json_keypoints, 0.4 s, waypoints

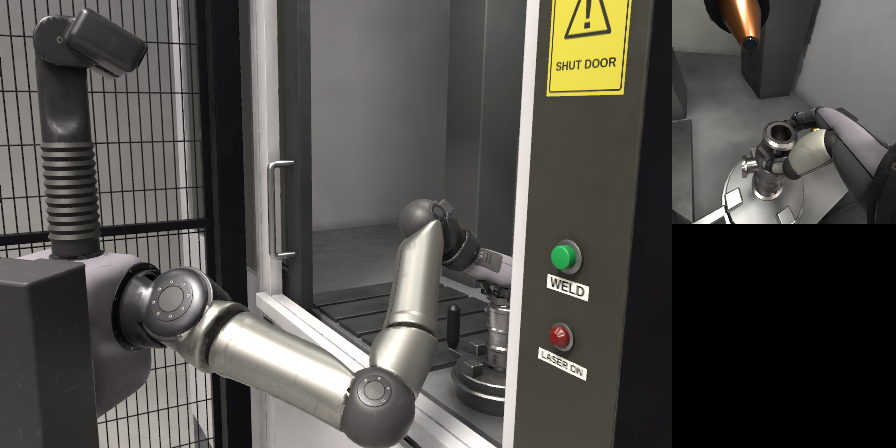R 361 -558 1125, 58 -13 -80, -14 -99 5, 36, tips 13 15 104, 20 62 105, 5 64 105, -9 37 47. Camera -595 -585 1417, 93 31 -19, 31 -95 0
{"arm": {"points": [290.8, -543.3, 1221.0, 364.9, -530.9, 1123.4, 356.9, -585.9, 1126.2], "thumb": [12.7, 14.7, 104.5], "index": [19.7, 62.3, 105.2], "middle": [5.1, 63.7, 105.4], "ring": [-8.7, 36.5, 47.1]}}

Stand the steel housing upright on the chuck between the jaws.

{"arm": {"points": [290.3, -542.7, 1212.9, 363.4, -537.2, 1115.7, 357.6, -577.6, 1117.6], "thumb": [14.8, 37.6, 98.5], "index": [18.8, 50.9, 102.9], "middle": [5.3, 52.5, 101.8], "ring": [-8.7, 36.6, 47.2]}}
